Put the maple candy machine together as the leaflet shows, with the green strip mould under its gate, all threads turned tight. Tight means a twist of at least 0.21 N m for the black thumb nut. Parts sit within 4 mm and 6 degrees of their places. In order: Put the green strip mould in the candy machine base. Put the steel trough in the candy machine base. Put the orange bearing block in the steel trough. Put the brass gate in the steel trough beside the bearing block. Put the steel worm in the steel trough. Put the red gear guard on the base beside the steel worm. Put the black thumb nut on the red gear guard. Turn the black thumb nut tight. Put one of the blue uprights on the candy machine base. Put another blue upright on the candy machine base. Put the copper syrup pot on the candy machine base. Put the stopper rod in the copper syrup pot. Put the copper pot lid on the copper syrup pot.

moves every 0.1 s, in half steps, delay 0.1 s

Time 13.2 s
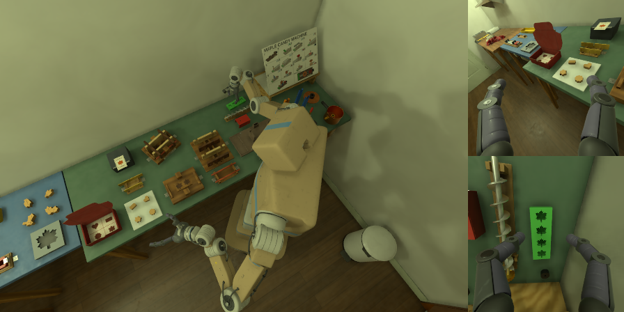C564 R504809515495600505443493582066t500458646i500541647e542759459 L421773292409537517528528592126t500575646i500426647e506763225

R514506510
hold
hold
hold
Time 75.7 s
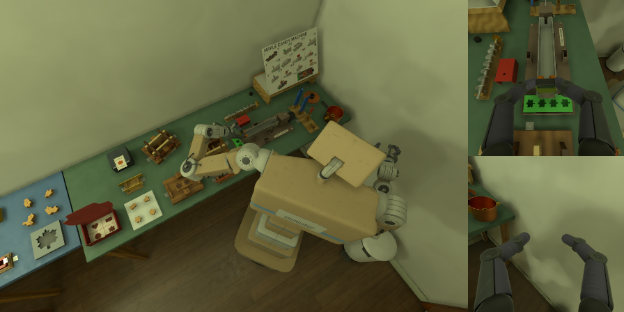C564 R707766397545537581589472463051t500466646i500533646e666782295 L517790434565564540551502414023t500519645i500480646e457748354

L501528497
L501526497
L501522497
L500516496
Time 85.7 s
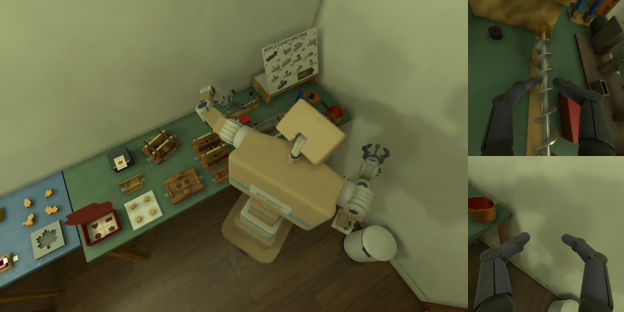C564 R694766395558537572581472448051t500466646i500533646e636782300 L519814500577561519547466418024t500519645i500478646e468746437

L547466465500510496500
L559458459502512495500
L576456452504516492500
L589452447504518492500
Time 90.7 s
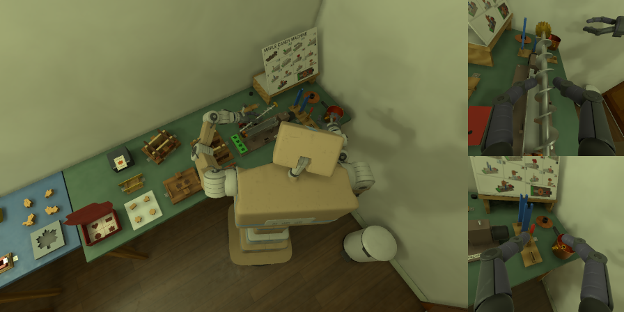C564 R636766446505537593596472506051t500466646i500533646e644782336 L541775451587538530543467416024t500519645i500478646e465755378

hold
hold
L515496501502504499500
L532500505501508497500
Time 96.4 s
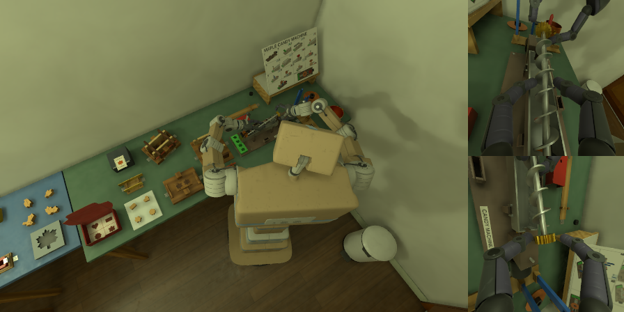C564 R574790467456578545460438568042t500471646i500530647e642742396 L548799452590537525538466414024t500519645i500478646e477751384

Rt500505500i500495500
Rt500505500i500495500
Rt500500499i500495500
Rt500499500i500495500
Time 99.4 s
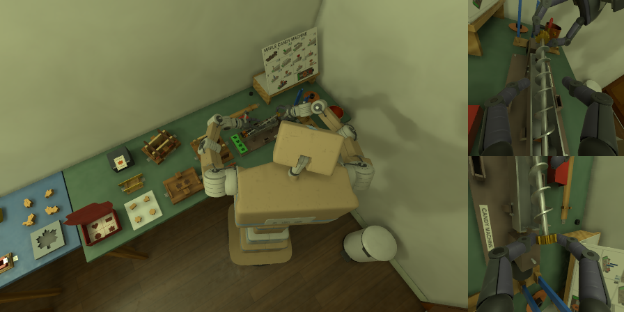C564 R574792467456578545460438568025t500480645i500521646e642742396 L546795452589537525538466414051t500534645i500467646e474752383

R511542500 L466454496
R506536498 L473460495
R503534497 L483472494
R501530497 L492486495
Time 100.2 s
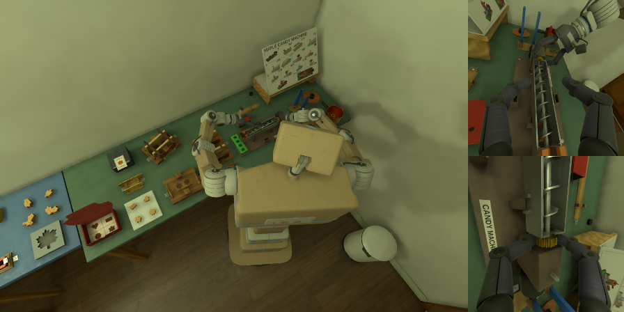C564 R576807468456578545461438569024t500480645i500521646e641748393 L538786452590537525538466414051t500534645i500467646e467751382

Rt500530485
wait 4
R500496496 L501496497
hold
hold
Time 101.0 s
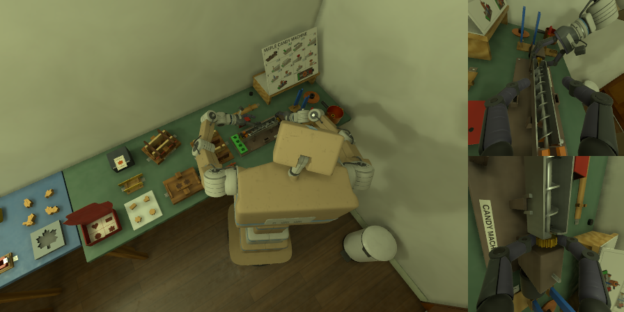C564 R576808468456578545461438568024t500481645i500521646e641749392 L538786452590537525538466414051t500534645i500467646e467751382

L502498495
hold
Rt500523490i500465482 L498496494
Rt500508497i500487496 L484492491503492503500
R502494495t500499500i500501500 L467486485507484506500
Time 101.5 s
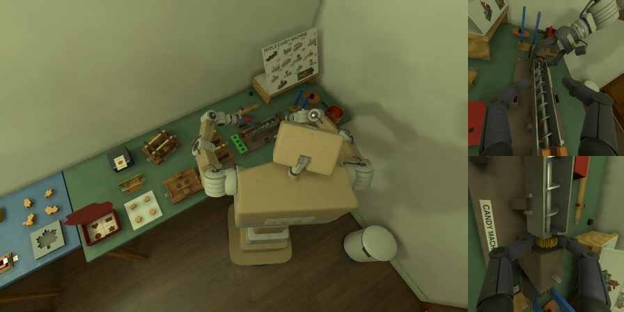C564 R576808468456578545461438568024t500480645i500521646e641749392 L538785453589537526538467414051t500534645i500467646e467751382

R504484488t500497500i500503500 L441480479509472512500
R510470481500500500500t500496500i500505500 L421474476513462517500
R520452473t500483500i500517500 L404470472516454520500
R529442463499502503500t500472500i500527500 L400466473517452522500
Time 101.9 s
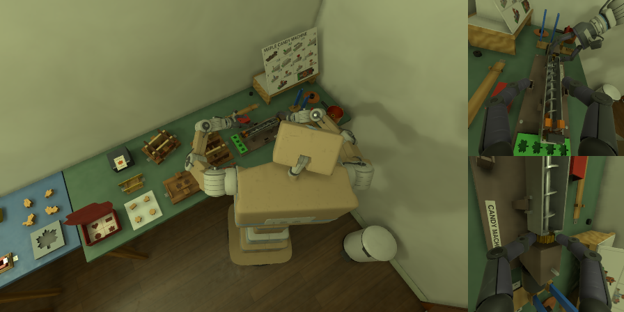C564 R578804466456578545461438568033t500476645i500525646e643749392 L524782450577543547560477423051t500534645i500467646e457761368

R547436455490512512500t500473500i500527500e559488486 L396466473517450523500
R568434447479524525500t500483500 L398466474517450523500e453510421
R586442444470530535500 L401466475517450523500
R599452444465530539500 L399466476517450523500
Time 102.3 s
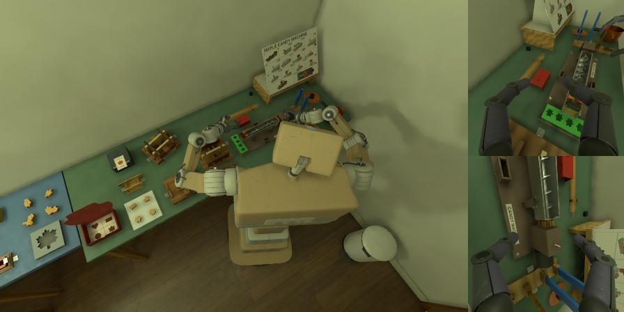C564 R588791456452576544477441577089t500447646i500552647e656747388 L501776445547546575586498448051t500534645i500467646e446766349

R599468450465528539500 L402468477515450524500
R593482457467526536500 L401470480515450524500
R572496469473520529500 L409470479514452525500
R549504482482514520500 L420474481510456522500
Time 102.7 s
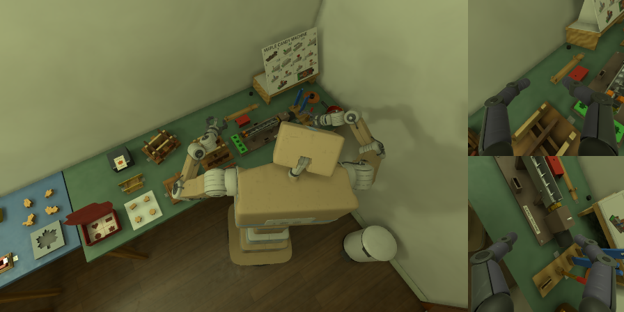C564 R607786446441572537507459591092t500446646i500554646e672747377 L479770441510541591597517482051t500534645i500467646e443768335

R524504491491506510500 L441480484508468516500
L456486486504478511500
L474490493
L489496498501494504500
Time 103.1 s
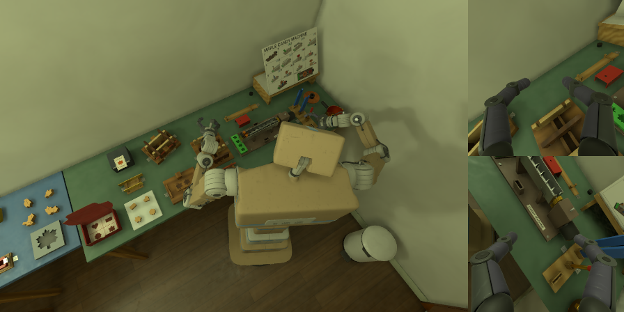C564 R612787445438570535513465593092t500446646i500554646e676746372 L468766438487538592596527502051t500534645i500467646e455776328

hold
hold
hold
hold
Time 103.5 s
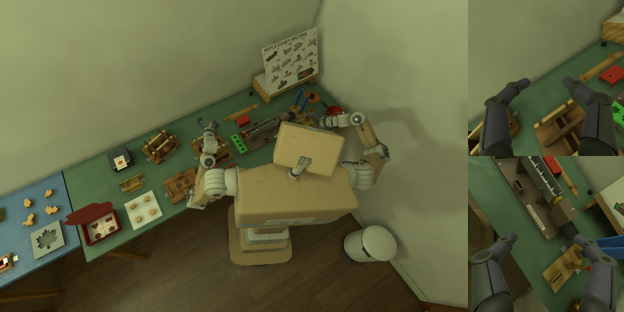C564 R612787445438570535513465593092t500446646i500554646e676746372 L467766438486537592596528504051t500534645i500467646e459778328

hold
R499498498 L497498499
L498498501
R497498499
L499498498
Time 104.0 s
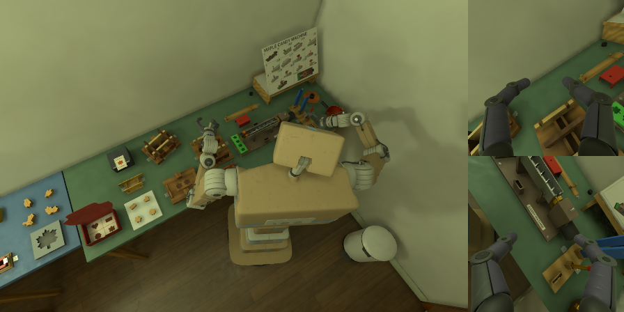C564 R612787445438570535513465593092t500446646i500554646e676746372 L467766439485537592596528504051t500534645i500467646e459778328

hold
hold
B500499503
B501498509
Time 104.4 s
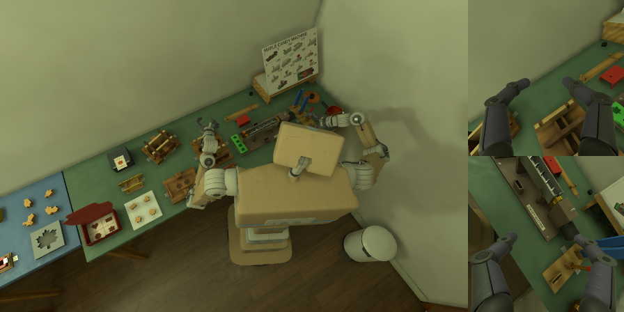C564 R612787445438570535513465593092t500446646i500554646e676747373 L467766439486537592596528504051t500534645i500467646e459778328

B502495519
B504492530
B505490540
B506488549
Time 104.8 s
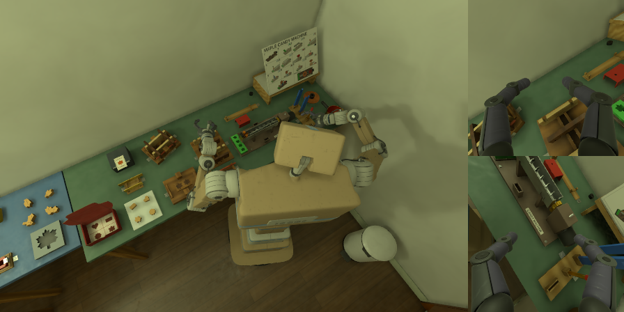C564 R607787449436570532508465593092t500446646i500554646e675747380 L462766435481537591596528509051t500534645i500467646e461778324

B507486557
B508484565
B509482571
B510481577
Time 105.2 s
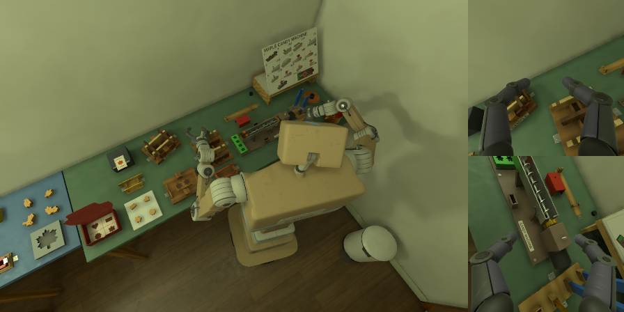C564 R594787457432570523496465594092t500446646i500554646e670747401 L453766423469537588594528522051t500534645i500467646e467778311

B510480579
B510479583
B511479583
B511480583
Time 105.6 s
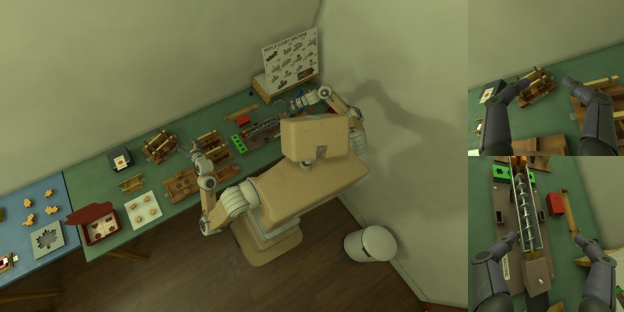C564 R568787468429570505472465589092t500446646i500554646e657746430 L440766399448537577585528545051t500534645i500467646e480778296

B511480580
B510481577
B509482573
B508484566
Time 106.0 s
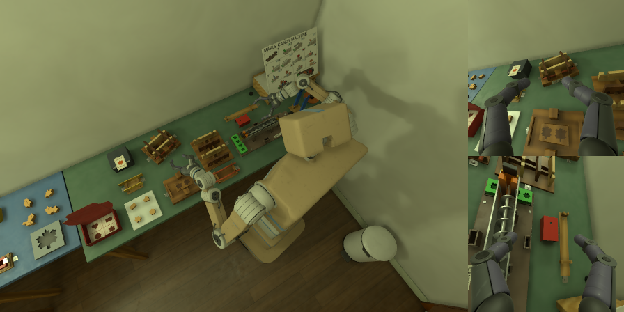C564 R544787471429570490454465582092t500446646i500554646e637746456 L433766378433537564574528561051t500534645i500467646e496778284

L500498496 B508485561
B507487553
B505489544
B504491532
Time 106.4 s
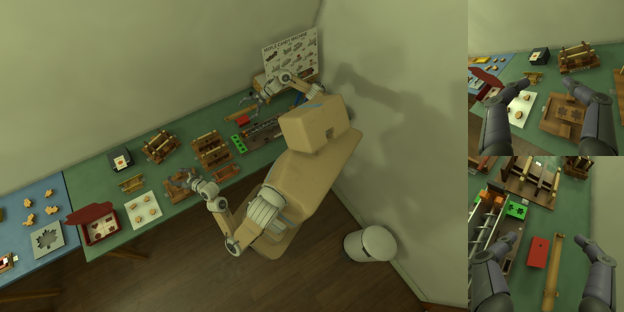C564 R521787470433570475438465570092t500446646i500554646e618747471 L432766355421537549559528575051t500534645i500467646e511778277

B503494523
B501497513
hold
hold
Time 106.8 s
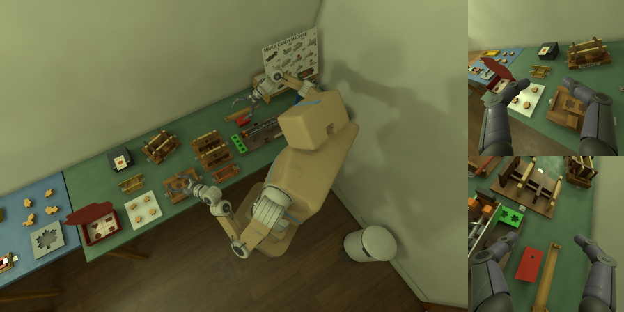C564 R513787468435570471433465566092t500446646i500554646e610747477 L432766348417537543554528580051t500534645i500467646e517778275

hold
hold
R509512507493504498500
R519528516485510495500
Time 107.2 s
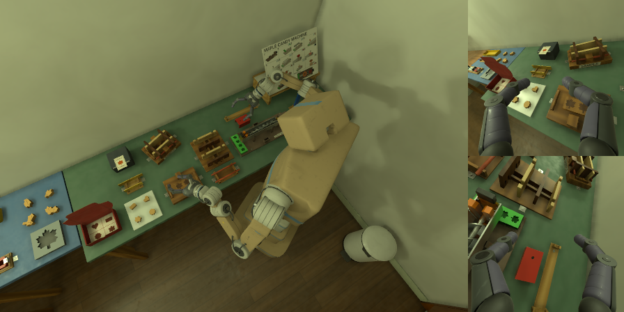C564 R513787468435570471433465566092t500446646i500554646e610747477 L432766347417537543554528580051t500534645i500467646e517778275

R532546529476516492500
R540562538469520490500
R544570543466522489500
R541566540467520491500
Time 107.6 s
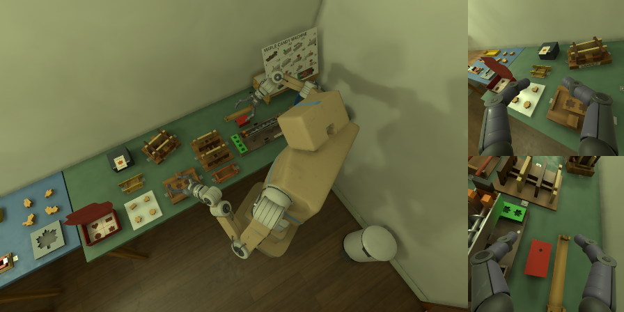C564 R517795472435569467438477575092t500446646i500554646e613748476 L432766347418537543554528580051t500534645i500467646e517778275

R533550530474516493500
R522532519483512494500
R511514507
R504504499
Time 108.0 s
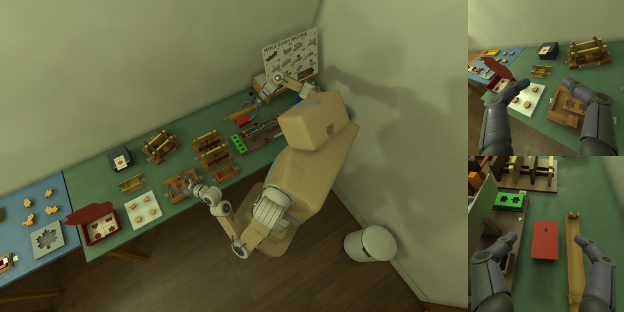C564 R525808481434564461448499586092t500446646i500554646e612749475 L432766347417537543554528580051t500534645i500467646e517778275

R501498497
hold
hold
hold
R495514493t500507500i500494500
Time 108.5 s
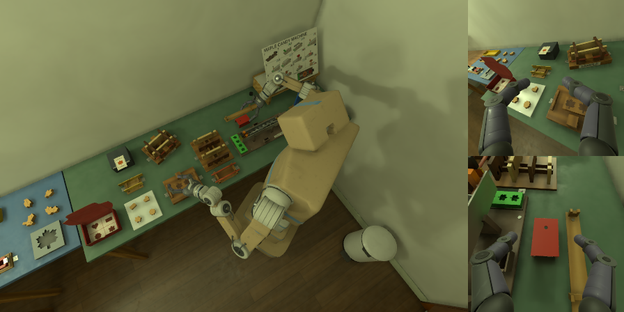C564 R526809481434564461449500586092t500446646i500554646e611749475 L432766347417537543554528580051t500534645i500467646e517778275

R490532491500502500500
R485544489
R483546489t500501500i500494500
R486538490i500494500
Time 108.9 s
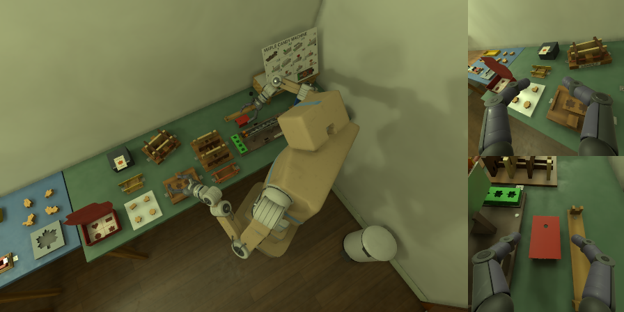C564 R524815480434564461449501586080t500452646i500549646e608751474 L432766347417537543554528580051t500534645i500467646e517778275

R490526491t500496500
R495512493t500496500i500495500
Ri500495500
Ri500495500
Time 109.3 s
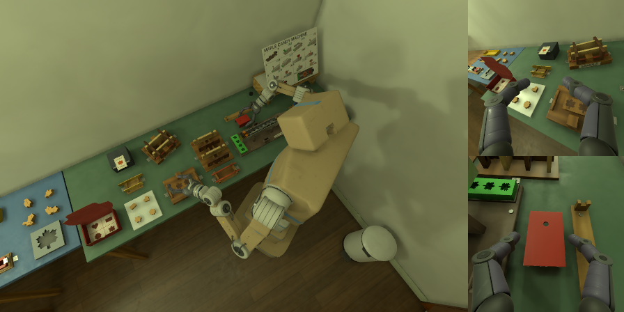C564 R521822479434564461449500586077t500449646i500543646e603753472 L432766347417537543554528580051t500534645i500467646e517778275

Ri500495500
Ri500495500
Ri500495500
Ri500495500
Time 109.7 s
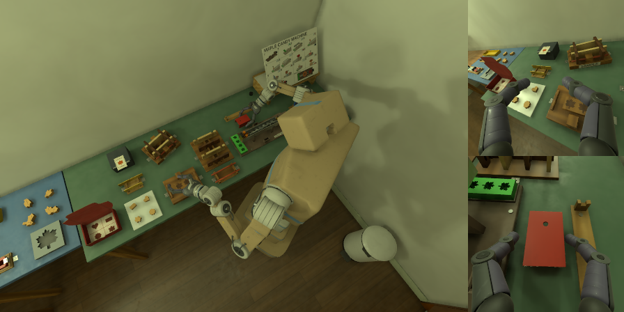C564 R521822479434564461449500586074t500448646i500538646e603753472 L432766347417537543554528580051t500534645i500467646e517778275

Ri500495500
Ri500495500
Ri500495500
Ri500495500
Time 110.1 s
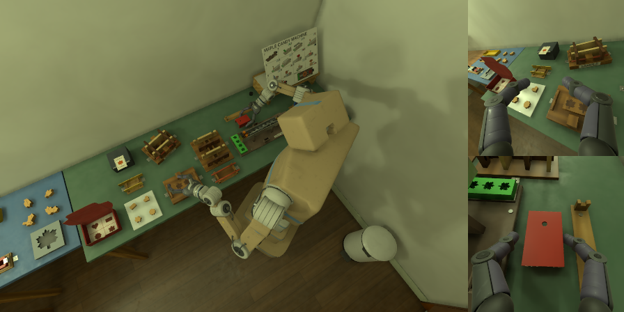C564 R521822479434564461449500586068t500448646i500533646e603753472 L432766347417537543554528580051t500534645i500467646e517778275

Ri500495500
R501488497i500495500
R501480497i500495500
R501474497i500495500
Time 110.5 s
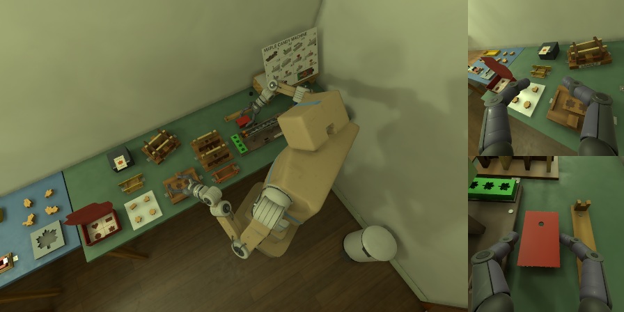C564 R521821479434564461450500586062t500448646i500527646e603753472 L432766347417537543554528580051t500534645i500467646e517778275

R501470497i500495500
R503470497i500495500
R503472497i500495500
Ri500495500
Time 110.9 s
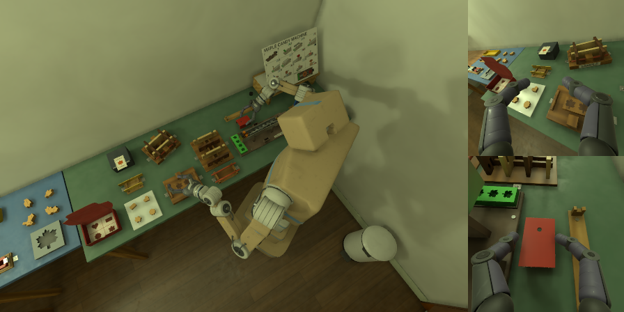C564 R521817479434565461450500586057t500448646i500522646e606752473 L432766347417537543554528580051t500534645i500467646e517778275

R501492497i500495500
Ri500495500
Ri500495500
R501496497i500495500
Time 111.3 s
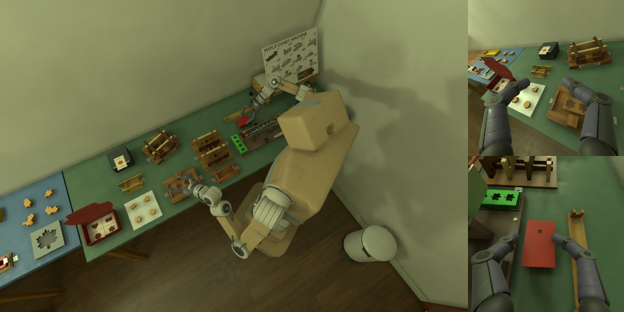C564 R521814479434565461450500586052t500448646i500516646e607752473 L432766347417537543554528580051t500534645i500467646e517778275

Ri500495500
Ri500495500
Ri500495500
Ri500495500
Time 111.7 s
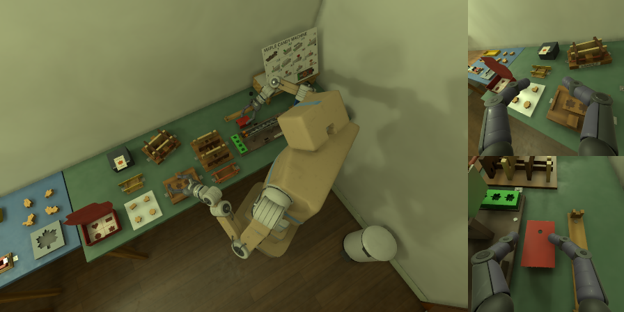C564 R521814479434564461449500586045t500448646i500510647e607752473 L432766347417537543554528580051t500534645i500467646e517778275

Rt500505500i500498499
Rt500517499i500485492
Rt500508500i500498500
Rt500505500
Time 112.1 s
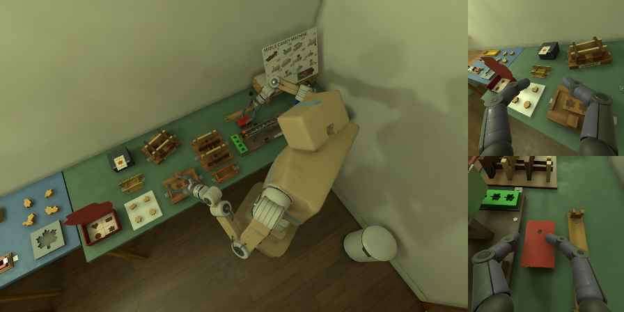C564 R521814479434564461449500586033t500454646i500504645e607752473 L432766347417537543554528580051t500534645i500467646e517778275

Rt500505500
Rt500505500
Rt500505500
Rt500505500
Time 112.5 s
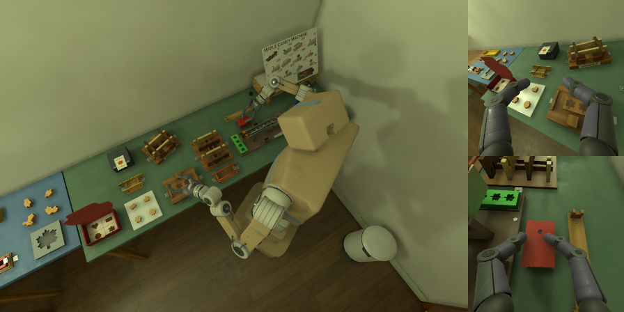C564 R521814479434564461449500586025t500463646i500504646e607752473 L432766347417537543554528580051t500534645i500467646e517778275

Rt500505500
Rt500505500
Rt500505500
Rt500505500
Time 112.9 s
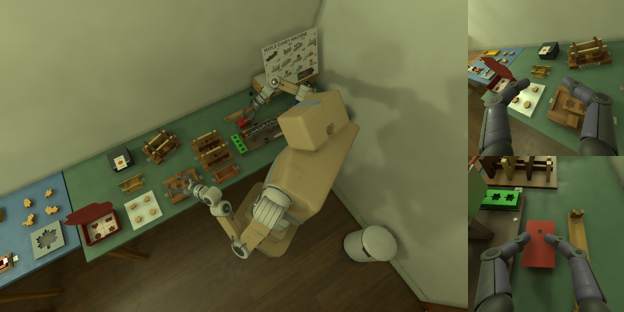C564 R521814479434564461449500586019t500468646i500504646e607752473 L432766347417537543554528580051t500534645i500467646e517778275

Rt500505500
Rt500505500
Rt500505500
Rt500505500
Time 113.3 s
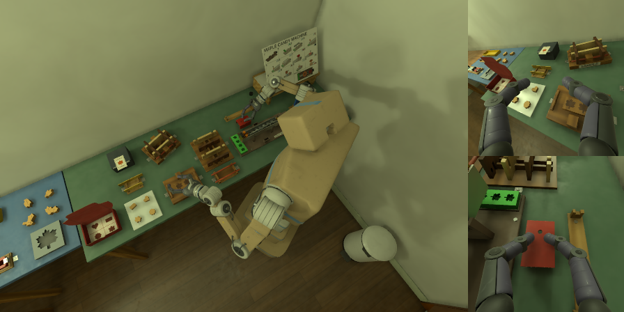C564 R521814479434564461449500586014t500473646i500504646e607752473 L432766347417537543554528580051t500534645i500467646e517778275

Rt500505500
Rt500505500
Rt500505500
Rt500505500
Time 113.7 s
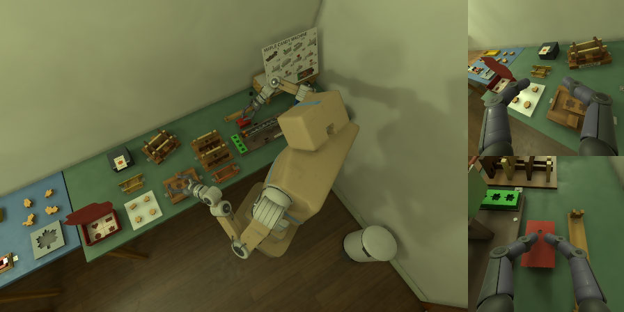C564 R521814479434564461449500586007t500480646i500504646e607752473 L432766347417537543554528580051t500534645i500467646e517778275

Rt500505500
Rt500505500
Rt500505500
Rt500505500
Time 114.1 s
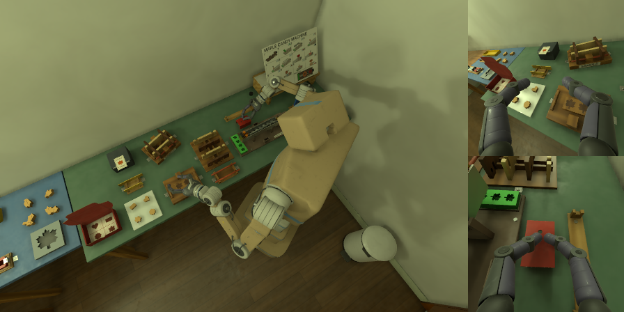C564 R521814479434564461449500586001t500486646i500504646e607752473 L432766347417537543554528580051t500534645i500467646e517778275

Rt500505500
Rt500505500
R503494497t500496500i500508500
R515486499t500484500i500519500
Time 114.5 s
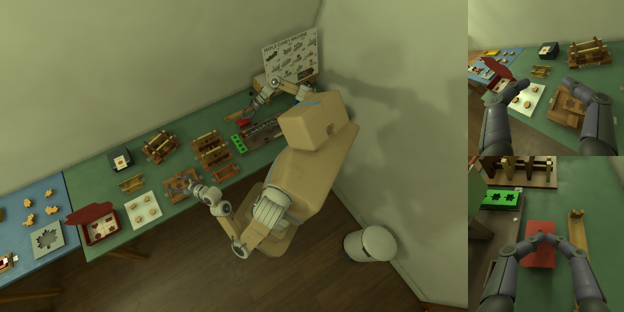C564 R521814479434564461449500586000t500491646i500505647e607752473 L432766347417537543554528580051t500534645i500467646e517778275

R528478500500502500500t500472500i500530500
R532474501t500466500i500537500
R530476501t500469499i500534499
R519482499i500522499
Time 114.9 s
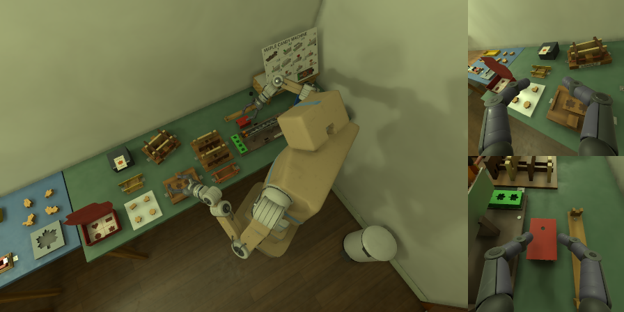C564 R525811479434565462450500587050t500465647i500532648e613752474 L432766347417537543554528580051t500534645i500467646e517778275

hold
hold
hold
hold
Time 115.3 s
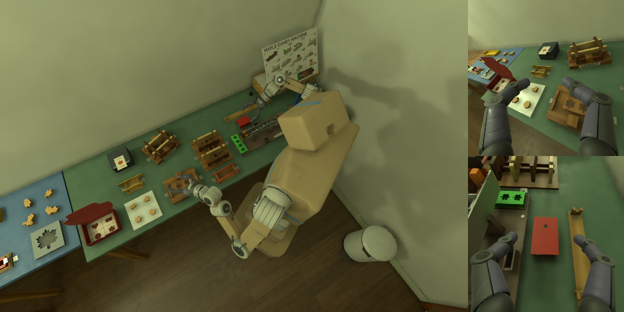C564 R528809479434564462450500587091t500446646i500553647e615751474 L432766347417537543554528580051t500534645i500467646e517778275

R495514493t500508500i500495500
R488532490
R482542487t500506500i500495500
R482546485t500501500i500495500
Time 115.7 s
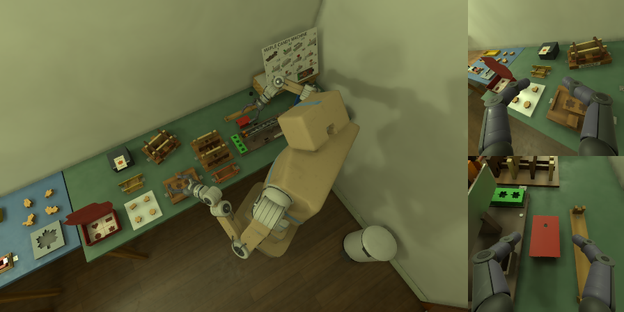C564 R526814478434564461450501587080t500453646i500550647e613752473 L432766347417537543554528580051t500534645i500467646e517778275

R484538487i500495500
R488526490i500495500
R496512495t500502500i500495500
Rt500503500i500495500
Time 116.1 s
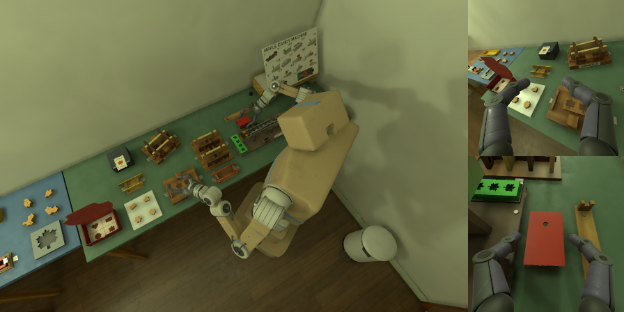C564 R522821476434564461450501587075t500453646i500544647e607755471 L432766347417537543554528580051t500534645i500467646e517778275

Rt500504500i500495500
R501496497t500504500i500495500
Rt500505500i500495500
Rt500505500i500495500
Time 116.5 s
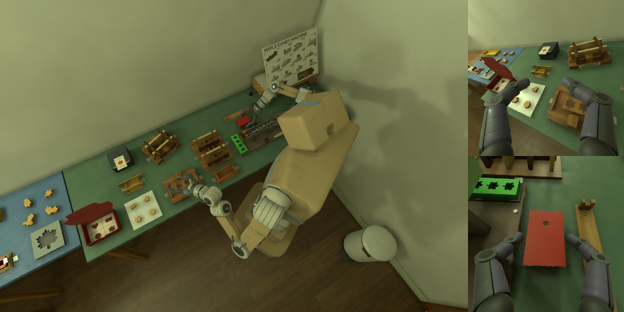C564 R523822476434564462450500587065t500457646i500539647e607755471 L432766347417537543554528580051t500534645i500467646e517778275

Rt500505500i500495500
Rt500505500i500495500
Rt500505500i500495500
Rt500505500i500495500
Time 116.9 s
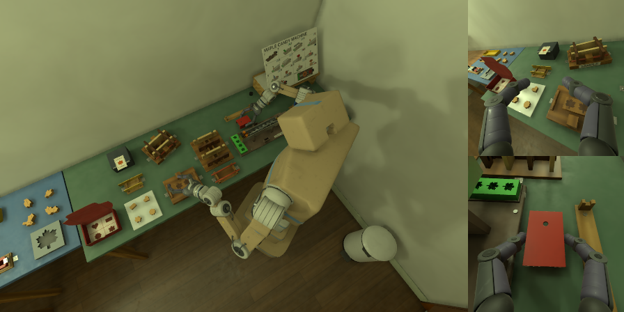C564 R522822476434564462450500587054t500463646i500534647e607755471 L432766347417537543554528580051t500534645i500467646e517778275

Rt500506499i500490498
R501496497t500519495i500471491
R501490497t500531489i500456480
R501482497t500534487i500453477
R501474497t500535487i500452476
R501470497t500534488
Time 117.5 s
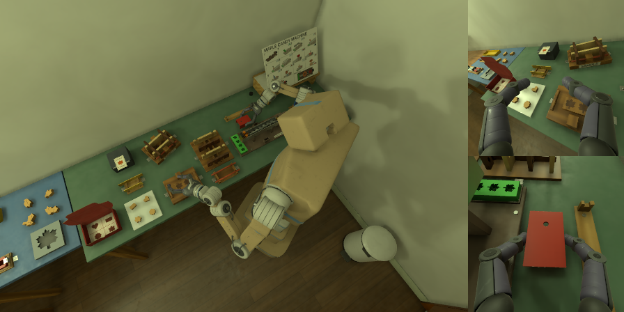C564 R522820476434564462450500587049t500466645i500532646e608755471 L432766347417537543554528580051t500534645i500467646e517778275

R501470497
R502472499
R501482497
R501490497
